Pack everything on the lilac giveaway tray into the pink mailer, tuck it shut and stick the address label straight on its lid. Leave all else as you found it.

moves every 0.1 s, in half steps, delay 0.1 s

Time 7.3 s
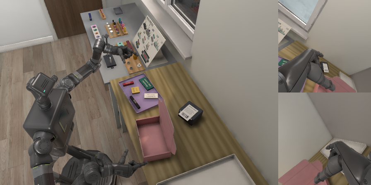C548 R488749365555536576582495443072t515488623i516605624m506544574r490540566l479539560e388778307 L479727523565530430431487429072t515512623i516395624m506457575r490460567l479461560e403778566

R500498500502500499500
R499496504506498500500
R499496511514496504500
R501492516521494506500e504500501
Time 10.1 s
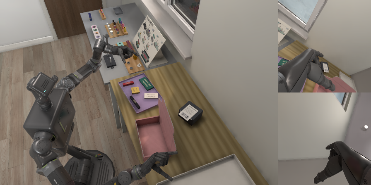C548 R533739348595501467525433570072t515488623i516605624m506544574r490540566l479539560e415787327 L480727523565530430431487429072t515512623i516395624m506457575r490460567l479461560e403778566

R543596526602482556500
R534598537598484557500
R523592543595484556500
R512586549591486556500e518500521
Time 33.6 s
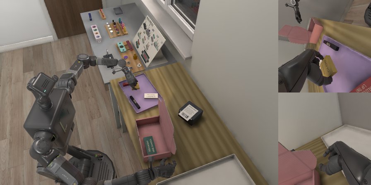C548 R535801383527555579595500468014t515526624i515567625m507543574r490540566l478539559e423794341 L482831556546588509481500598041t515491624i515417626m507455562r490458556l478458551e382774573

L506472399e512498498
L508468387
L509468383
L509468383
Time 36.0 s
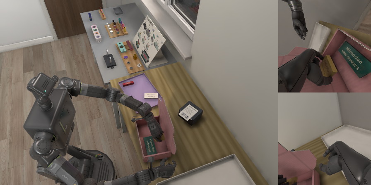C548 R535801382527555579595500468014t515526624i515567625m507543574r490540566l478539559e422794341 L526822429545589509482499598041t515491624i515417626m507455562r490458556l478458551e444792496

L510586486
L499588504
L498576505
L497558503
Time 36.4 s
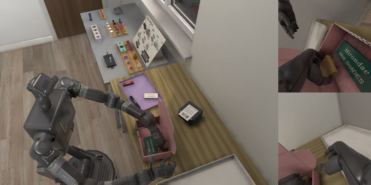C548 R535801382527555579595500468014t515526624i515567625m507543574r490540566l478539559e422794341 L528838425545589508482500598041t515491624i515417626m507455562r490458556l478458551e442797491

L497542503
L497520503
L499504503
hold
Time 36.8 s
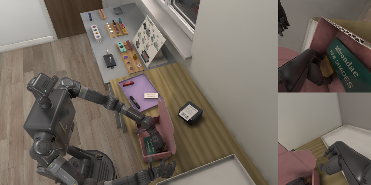C548 R535801382527555579595500468014t515526624i515567625m507543574r490540566l478539559e422794341 L528845425545589508482500598041t515491624i515417626m507455562r490458556l478458551e441798490

hold
Lt501488499i501511499
L499498503t500496500i500504500
Lt500501500i500499500
L497492503t500501500i500499500
L496468501t500502500i500498500
L498440501t500502500i500498500
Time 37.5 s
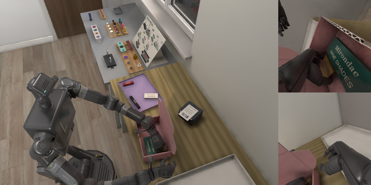C548 R535801382527555579595500468014t515526624i515567625m507543574r490540566l478539559e423794341 L528845426545589508482500598044t515493624i515415625m507455562r490458556l478458551e441798490

L498406501t500505500i500494500m500501502r500501501l500501501
L496394508t500506500i500493500m500501506r500503503l501503503
L489402536t500504500r500502506l500501504e516470545
L480424564500504500500m500500506l500501503
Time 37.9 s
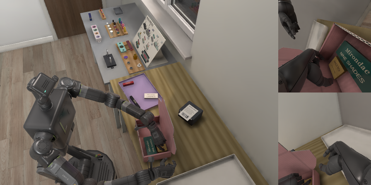C548 R535801382527555579595500468014t515526624i515567625m507543574r490540566l478539559e422794341 L528827426545589508482500598052t515499624i514408625m507456566r490460558l478460552e444792495

L472458596m500500506r500500503l501501505
L467484608500506500500r500500502l501501504
L465498615500506500500m500500503r500500502l501500504
L464498616500508500500m500500502r500500502l500500502
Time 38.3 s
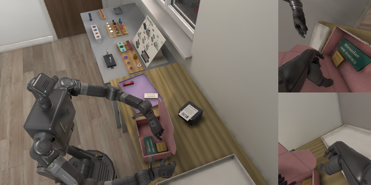C548 R535801383527555579595500468014t515526624i515567625m507543574r490540566l478539559e423794341 L523820444546588507485500599053t515499624i514407625m507456573r490460563l479461558e440795515

L465498613500506500500r500500502
L465498615501506502500r500500502l500500501
L467500615501506502500
L469500614500506500500
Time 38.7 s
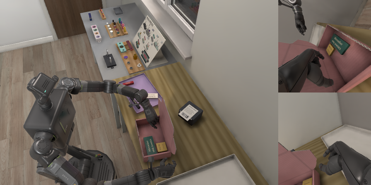C548 R535801383527555579595500468014t515526624i515567625m507543574r490540566l478539559e423794341 L516820467546588505489500599053t515499624i514407625m507456574r490460565l479461559e431796532

L472502615500506500500
L476502614500506500500
L481506617501506502500
L488510618501506502500
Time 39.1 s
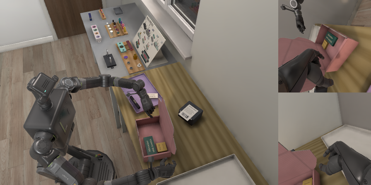C548 R535801383527555579595500468014t515526624i515567625m507543574r490540566l478539559e423794341 L511820489547588503493500600053t515499624i514407625m507456574r490460566l479461560e421795546

L495512616500506500500
L499514614502506499500
L505518614502506499500
L511520612500506500500
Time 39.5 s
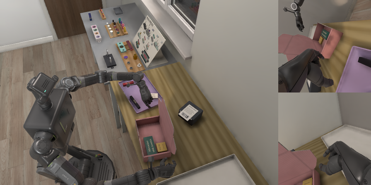C548 R535801383527555579595500468014t515526624i515567625m507543574r490540566l478539559e423794341 L510823513547588501498500600053t515499624i514407625m507456574r490460566l479461560e416793552

L515522613500506500500
L516526609
L514532590502504499500
L511542570502504499500
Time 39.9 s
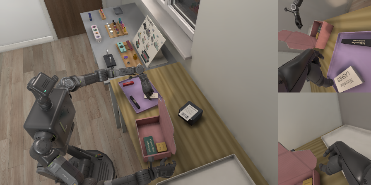C548 R535801383527555579595500468014t515526624i515567625m507543574r490540566l478539559e423794341 L513829535547588499501501600053t515499624i514407625m507456574r490460566l479461560e419790550

L504548537
L500548513
L498532501
L497512499
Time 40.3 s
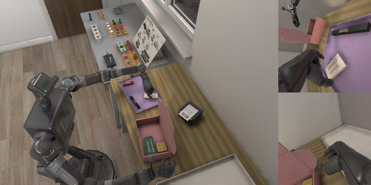C548 R535801383527555579595500468014t515526624i515567625m507543574r490540566l478539559e423794341 L515838542547588498503500600053t515499624i514407625m507456574r490460566l479461560e423791547

hold
hold
hold
L497500499t500495500i501505500
L497504499t500489500i501511500
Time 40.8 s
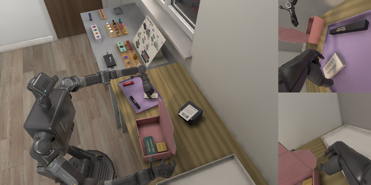C548 R535801383527555579595500468014t515526624i515567625m507543574r490540566l478539559e423794341 L515839542547588499503500600053t515499624i514407625m507456574r490460566l479461560e423791547

L497512499t500488500i500511500
L497520499t500489500i500511500
L497526499t500490500i500510500
L497522497t500498500i500504500m500500499
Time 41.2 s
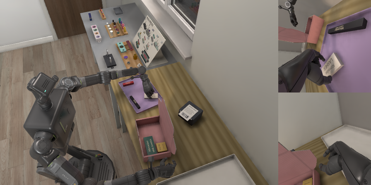C548 R535801383527555579595500468014t515526624i515567625m507543574r490540566l478539559e423794341 L515843542547588499503500600033t515486625i515421626m507456574r490460566l479461560e423792546

L497512499t501493499i501508499m500500497r500499498l500500498
Lt502487498i502513498r500500497l501500497
Lt502486498m500500497
Lt501485498i501515498m500500497r500500497l501499497
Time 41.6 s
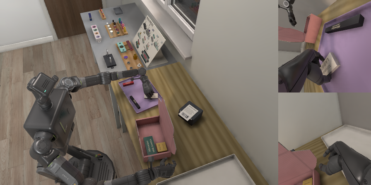C548 R535801383527555579595500468014t515526624i515567625m507543574r490540566l478539559e423794341 L515845542547588499503500600030t515484624i515423625m507456572r490460564l479461558e423793545

Lt501485498m500500497r500500497
Lm500500497l500500498
Lm500500497r500500497l500500498
hold
L499498498m500500497r500499497l500499498
hold
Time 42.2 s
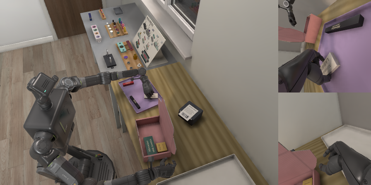C548 R535801383527555579595500468014t515526624i515567625m507543574r490540566l478539559e423794341 L515845542547588499503500600029t515484624i515424625m507456566r490460559l479460553e424792545

Li502515497m500500497r500499498l500499498
L497482499
L497454499e495482516
L497432499m500499499r499499499l500499499
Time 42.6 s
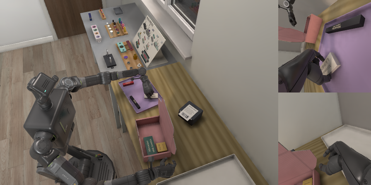C548 R535801383527555579595500468014t515526624i515567625m507543574r490540566l478539559e423794341 L515842542547588499503500600029t515484624i515424625m507456563r490459557l478459552e423791546

L497428499
L497446497
L497470497
hold
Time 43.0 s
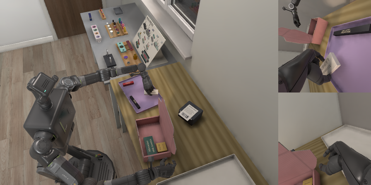C548 R535801383527555579595500468014t515526624i515567625m507543574r490540566l478539559e423794341 L515832542547588499503500600030t515484624i515424625m507455563r490458556l478458551e422788549

hold
hold
L486488477500498500500
L470480455
L453472430500496500500
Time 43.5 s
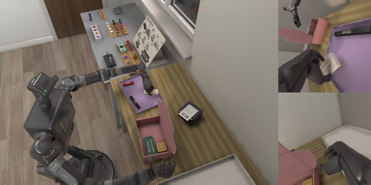C548 R535801383527555579595500468014t515526624i515567625m507543574r490540566l478539559e423794341 L513831539547588499502500600030t515484624i515424625m507455563r490458556l478458551e418790552

L443466414500494500500
L438464405500492500500
L439462401498494501500
L444464397498494501500e471492520
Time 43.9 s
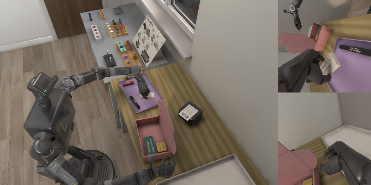C548 R535801383527555579595500468014t515526624i515567625m507543574r490540566l478539559e423794341 L502825523547588502498499600030t515484624i515424625m507455563r490458556l478458551e407791559

L453466393498494501500
L466472389498492501500
L482476386498492501500
L504482382498492501500
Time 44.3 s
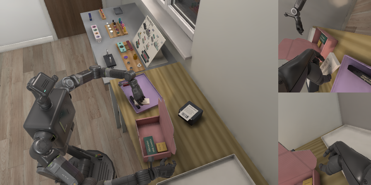C548 R535801383527555579595500468014t515526624i515567625m507543574r490540566l478539559e423794341 L494819502546589503493500600030t515484624i515424625m507455563r490458556l478458551e408792558

L524488386499492498500
L543496392499492498500
L558502398500492500500t502484498r500499500
L566504403498494501500
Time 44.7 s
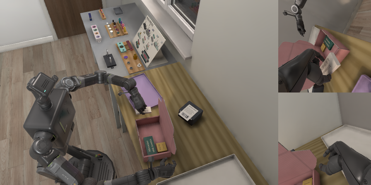C548 R535801383527555579595500468014t515526624i515567625m507543574r490540566l478539559e423794341 L501818480546589506487500599030t515484624i515424625m507455563r490458556l478458551e421796544

L566508408500494500500
L559528420499494498500
L548550437499494498500
L528576463
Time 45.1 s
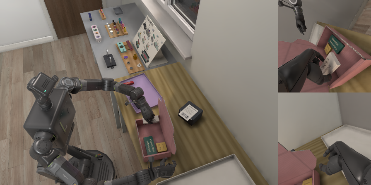C548 R535801383527555579595500468014t515526624i515567625m507543574r490540566l478539559e423794341 L514822463545589508483500598030t516484625i515424625m507455563r490457556l478458551e432799528

L510588486
L499588503
L498576505
L497556503
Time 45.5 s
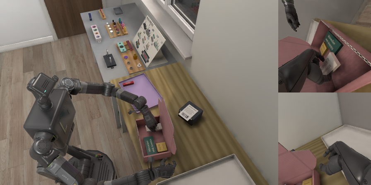C548 R535801383527555579595500468014t515526624i515567625m507543574r490540566l478539559e422794341 L516838459545589508482501598030t516484625i515424625m507455563r490457556l478458551e430805524

L498540501
L498520501
hold
hold
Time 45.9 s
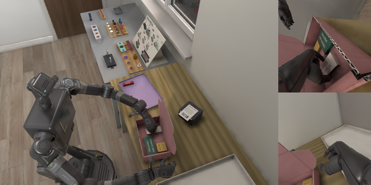C548 R535801383527555579595500468014t515526624i515567625m507543574r490540566l478539559e423794341 L516845459546589508482501598030t515484625i515424625m507455563r490457556l478458551e428807523

hold
L498498501t501488498i501511498
L498496501t500496500i500504500
Lt500501500i500499500
L498494501t500502500i500499500
L498480501t500502500i500499500
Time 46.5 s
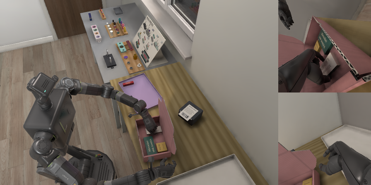C548 R535801383527555579595500468014t515526624i515567625m507543574r490540566l478539559e423794341 L516845460546589508482501598033t515486625i515422625m507455563r490457556l478458551e429806523

L498464501t500502500i500498500
L498458501t500505500i500495500m500501502r500501501l500501501
L498464501t500506500i500493500m500501506r500502504
L498476501m500502507r500501504l501502505
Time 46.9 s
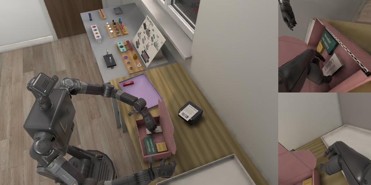C548 R535801383527555579595500468014t515526624i515567625m507543574r490540566l478539559e423794341 L516839459546589508482501598039t515490625i515417625m507456565r490458557l478459552e430804524

Lt500502500m500501507r500501507l501501503
Lm500500506l501501506
Lr500501505
Lr500500502l500501504
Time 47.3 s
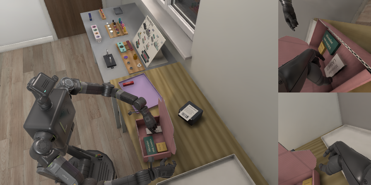C548 R535801383527555579595500468014t515526624i515567625m507543574r490540566l478539559e423794341 L516838459546589508482501598042t515492625i515414625m507457573r490460564l479461558e430804525

Lr500500502
Lr500500501
L499498503m500500501
Ll501500500
L499498503
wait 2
L498470501t500496500i500505500
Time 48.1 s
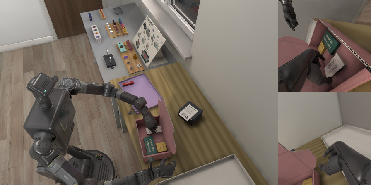C548 R535801383527555579595500468014t515526624i515567625m507543574r490540566l478539559e423794341 L516838460546589508482501598042t515492625i515414625m507456574r490460566l479461560e430804525

L497440503t500490500i500510500
L491412518t500498500i500503500m500500499
L483414536t501493499i501507499m500500498r500500498l500499498
L470442567500498500500t500499500i500503500m499500500r500500499l500499500
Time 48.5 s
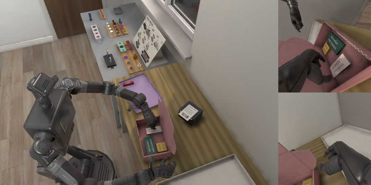C548 R535801382527555579595500468014t515526624i515567625m507543574r490540566l478539559e423794341 L515824463546588508482501598033t515486625i515421625m507456574r490460566l479461559e431799529

L460478592500496500500t500497500m500500501r500500501l500500501
L452502607t500499500i500502500m500500501r500500501
L453506609500496500500t501492499i501508499m500500499r500500499l500500499
L453508609t500499500i500502500m499500500r500500499l501500500
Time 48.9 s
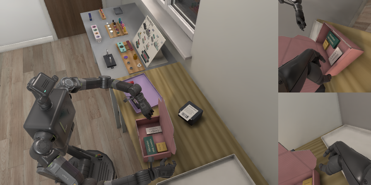C548 R535801383527555579595500468014t515526624i515567625m507543574r490540566l478539559e423794341 L507822482546588509479501598026t515482624i515427625m506457574r490460566l479461560e420798544

L452508607503496501500t500499500i500498500m500500501r500500501l501500500
L451506605t499502500m500500501r500500501l500500501
L452506607500496500500t500501500
L452506607500496500500
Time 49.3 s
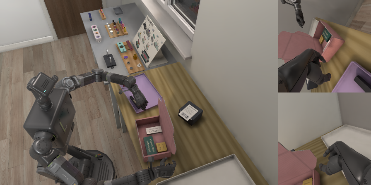C548 R535801383527555579595500468014t515526624i515567625m507543574r490540566l478539559e423794341 L497824504546588510477500597026t515482624i515425625m506457574r490460566l479461560e405793558

L454506607
L454508607500496500500e427442552
L452508607
L453508609501496502500
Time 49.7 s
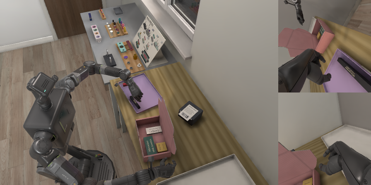C548 R535801383527555579595500468014t515526624i515567625m507543574r490540566l478539559e423794341 L488826526546588511475501597026t515482624i515425625m506457574r490460566l479461560e390782569

L452506607
L453506603502496499500
L452506601
Re499500498 L455506598e484380508
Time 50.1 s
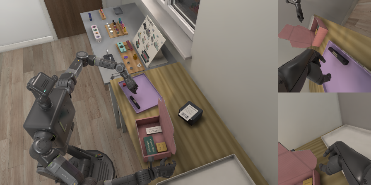C548 R535801383527555579595500468014t515526624i515567625m507543574r490540566l478539559e423794341 L479827547545588513473500596026t515482624i515425625m506457574r490460566l479461560e380762575

L455506602501496502500
L453504609
L451506605500496500500
L457516591
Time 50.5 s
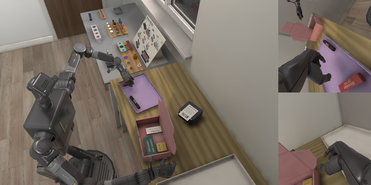C548 R535801383527555579595500468014t515526624i515567625m507543574r490540566l478539559e423794341 L470829568545588514470500595026t515482624i515425625m506457574r490460566l479461560e378748575

L466530573500498500500
L479544543
L491548516
L496534499
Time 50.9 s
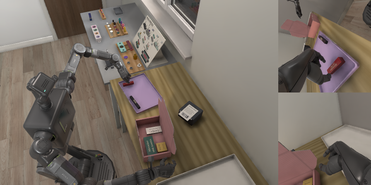C548 R535801383527555579595499468014t515526624i515567625m507543574r490540566l478539559e423794341 L466837579545588514470501595026t515482624i515425625m506457574r490460566l479461560e378753575

L497514497
hold
hold
hold
hold
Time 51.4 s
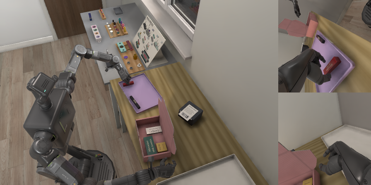C548 R535801383527555579595500468014t515526624i515567625m507543574r490540566l478539559e423794341 L465839578544588514469500595026t515482624i515425625m506457574r490460566l479461560e378754575

hold
L499496496
hold
hold
L499496498
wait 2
L499510496t500495500i500504500
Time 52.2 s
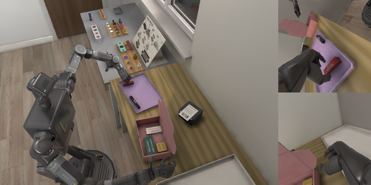C548 R535801383527555579595500468014t515526624i515567625m507543574r490540566l478539559e423794341 L466839578544588514469500595026t515482624i515425625m506457574r490460566l479461560e378754575

L499522496t500489500i500510500
L497530497502498499500t500488500i500511500
L497526497t500489500i500511500
L497516497t500499500i500501500
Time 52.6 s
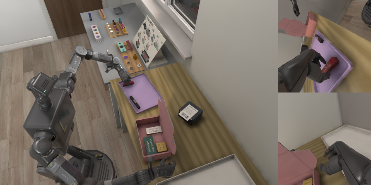C548 R535801383527555579595500468014t515526624i515567625m507543574r490540566l478539559e423794341 L466844578544588515469500595011t515471624i516434625m506457574r490460566l479461560e378758575

Lt500496498i500505498m500500498r500500498l500500499
Lt501490497i501510497m500500497r500500497l501500497
Lt502487496i502512496m500500497
Lm500500497r500500497l501499497
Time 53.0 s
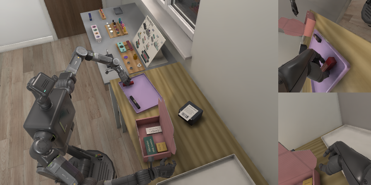C548 R535801383527555579595500468014t515526624i515567625m507543574r490540566l478539559e423794341 L465845578545588515469499595009t515470624i515437625m506456572r490460564l479461558e379758575

Lt502487497i502512497m500500497r500500497l501500497
Lm500500497
Lm500500497r500500497l500500498
hold
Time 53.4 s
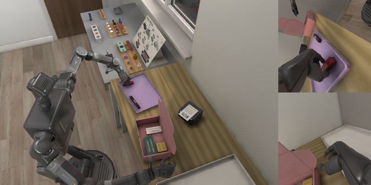C548 R535801383527555579595500468014t515526624i515567625m507543574r490540566l478539559e423794341 L465845578545588515469499595008t515469624i516437625m506456568r490460560l479460554e379758575

L499498498m500500497r500499497l500500498
hold
L499482498m500500497r500499498l500499498
L499454498
L499432498
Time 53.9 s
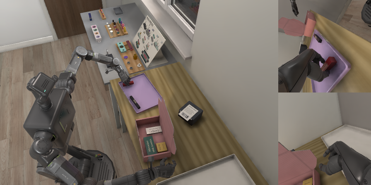C548 R535801383527555579595500468014t515526624i515567625m507543574r490540566l478539559e423794341 L466842578545588515469499595008t515469624i516437625m506456564r490459557l478459552e378756575

L497426499t501488496m500499498r500499499l500499499
L497446497
L497470499
Lr499499499
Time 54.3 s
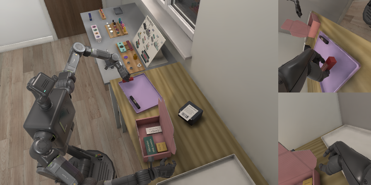C548 R535801383527555579595500468014t515526624i515567625m507543574r490540566l478539559e423794341 L465831578545588515469499595008t515469624i516437625m506455562r490458556l478458551e376748575

hold
hold
L506494479e492514503
L516492459500502500500
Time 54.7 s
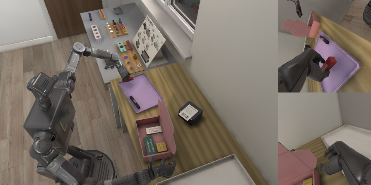C548 R535801383527555579595500468014t515526624i515567625m507543574r490540566l478539559e423794341 L466831577544588515469499595008t515469624i516437625m506455562r490458556l478458551e376749575

L528490433
L533490417500502500500
L538488402500504500500
L542486399499504498500
